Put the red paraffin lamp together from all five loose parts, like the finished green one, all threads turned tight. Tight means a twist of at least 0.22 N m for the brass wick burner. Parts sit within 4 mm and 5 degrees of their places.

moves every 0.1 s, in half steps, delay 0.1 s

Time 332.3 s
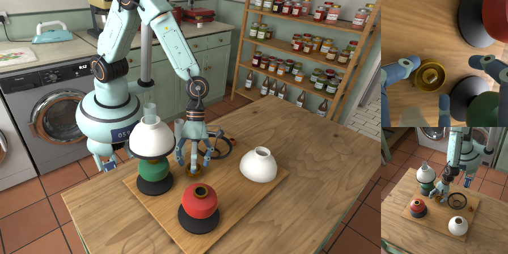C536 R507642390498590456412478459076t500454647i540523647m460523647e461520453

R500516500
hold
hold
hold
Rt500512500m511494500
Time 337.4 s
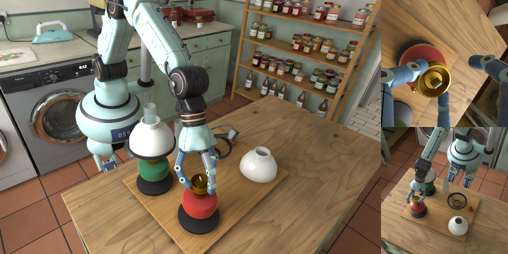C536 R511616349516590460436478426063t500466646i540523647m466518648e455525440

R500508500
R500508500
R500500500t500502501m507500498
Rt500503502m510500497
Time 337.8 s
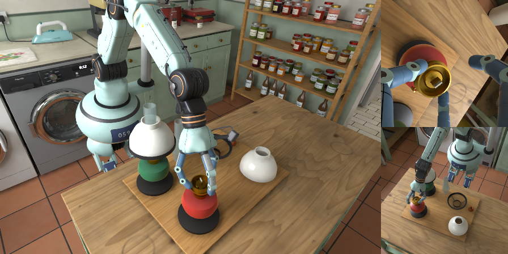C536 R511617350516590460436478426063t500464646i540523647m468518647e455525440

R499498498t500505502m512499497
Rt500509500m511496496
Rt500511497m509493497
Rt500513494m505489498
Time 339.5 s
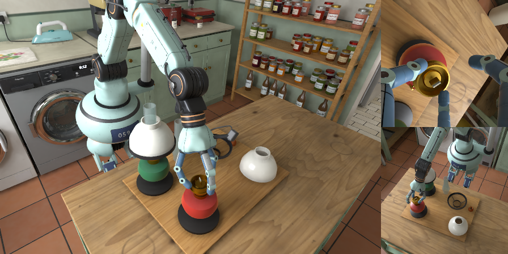C536 R511616349516590460436478426063t500464648i540523647m468517647e455525440

R501496502501498502500t500501500m501500500
R499498503511490508500t500499500m499499500
R499500503518478516500t500497500i503502500m497500500
R499502503522458523500t500496500i505503500m496501500
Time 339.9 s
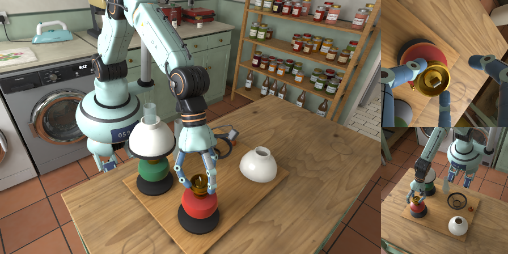C536 R511616350514593465441480422065t500463648i540523647m467519648e456527438

R500500504522440529500t500496500i502501500
R500498504517426527500t500498500i498499500
R499500503513420523500i494497500
R497500504509418520500m499500500
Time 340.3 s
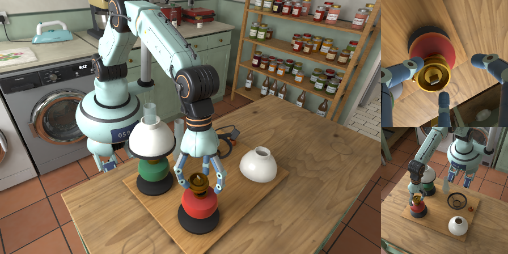C536 R511616352508598484488485402071t500459648i542524647m464520648e459535431

R499502503508416516500i496498500
R501502502506414513500
R500500500505414511500
R500502500503414507500
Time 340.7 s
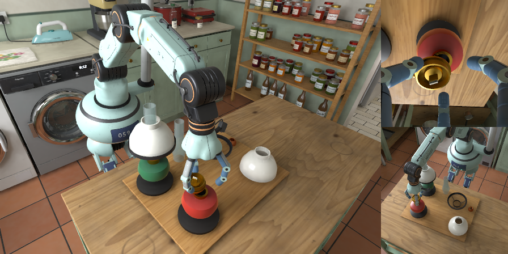C536 R510616352504600494551493414068t500459648i537522647m463520647e461540428

R500502500503412505500
R500502500501412506500
R501502502501414506500t500498500m498501500
R501502502500412504500m499502500
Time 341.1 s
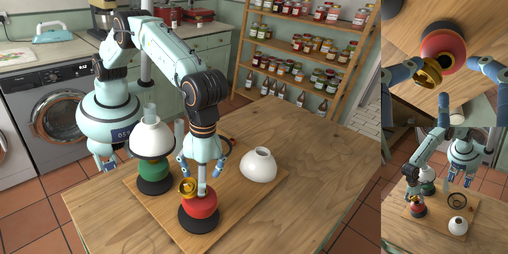C536 R510616352502600498593498464068t500459648i537522647m463520647e462542426

R500504500499412503500t500499499m500501499
R500504500501412502500
R500504500501412502500
R500504500498412501500
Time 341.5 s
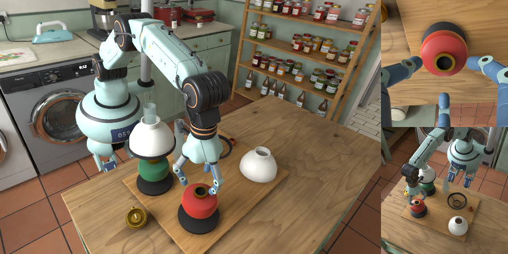C536 R510617353501600500595499530069t500457647i537522647m463521647e462544425

R498502501498412501500
R500502500498412501500
R500504500498412501500
R500504500498412501500
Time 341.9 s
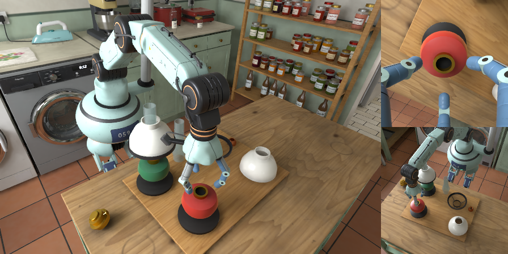C536 R510618353501600501556498583069t500457647i537522647m463521647e463544425

R500504500498412501500
R500504500498416501500
R500504500498422501500
R500502500497436499500
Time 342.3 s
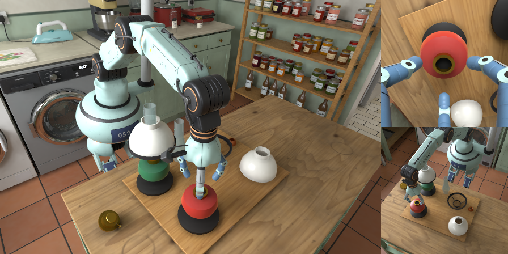C536 R510619353501600501494499600069t500457647i537522647m463521647e463545425

R500502500497456499500
R500500500500476500500
hold
hold
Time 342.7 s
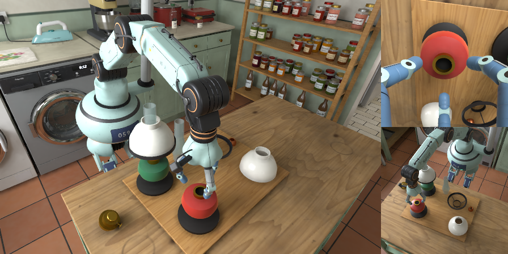C536 R510619353501600501466499594069t500457647i537522647m463521647e463545425

hold
R494484496499510498500t500495500i505502500m495503500
R486470493500522496500
R472472487502542490500
